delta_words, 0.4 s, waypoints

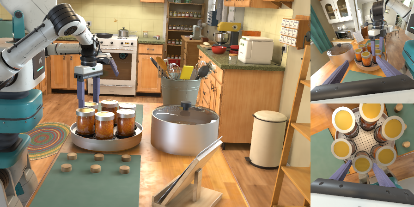R -259 421 1508, 0 100 0, -48 1 -88, 84. L -224 331 1732, 35 34 -87, -93 0 -37, 108. Camera 561, 1 26 97, 100 -5 0

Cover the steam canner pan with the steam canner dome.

R right 1 up 12 tipaway 0 L right 0
